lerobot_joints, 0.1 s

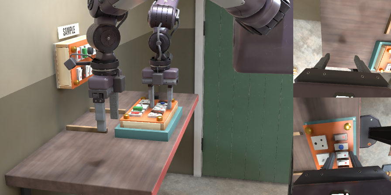R joints 105 14 -112 114 -67 6 98, 365 -12 69, 0 0 -100, -100 0 0, 48. L joints 129 60 -134 115 -74 12 -40, 426 305 122, 0 0 -100, 0 -100 0, 80. Torso joints 749. Base. Camera 98 1119 432, 26 -93 -28, -96 -26 -3
{"right_j1.pos": 105.5, "right_j2.pos": 14.1, "right_j3.pos": -112.4, "right_j4.pos": 113.7, "right_j5.pos": -67.0, "right_j6.pos": 6.1, "right_j7.pos": 98.2, "right_grip.pos": 43, "left_j1.pos": 128.6, "left_j2.pos": 60.2, "left_j3.pos": -134.0, "left_j4.pos": 115.3, "left_j5.pos": -73.7, "left_j6.pos": 12.4, "left_j7.pos": -40.2, "left_grip.pos": 72, "t1.pos": 748.8, "forward.pos": 0.0, "left.pos": 0.0, "turn_left.pos": 0.0}

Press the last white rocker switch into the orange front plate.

{"right_j1.pos": 105.4, "right_j2.pos": 14.0, "right_j3.pos": -112.4, "right_j4.pos": 113.8, "right_j5.pos": -67.0, "right_j6.pos": 6.0, "right_j7.pos": 98.4, "right_grip.pos": 49, "left_j1.pos": 128.6, "left_j2.pos": 60.4, "left_j3.pos": -134.1, "left_j4.pos": 115.4, "left_j5.pos": -73.7, "left_j6.pos": 12.3, "left_j7.pos": -40.2, "left_grip.pos": 72, "t1.pos": 749.2, "forward.pos": 0.0, "left.pos": 0.0, "turn_left.pos": 0.0}
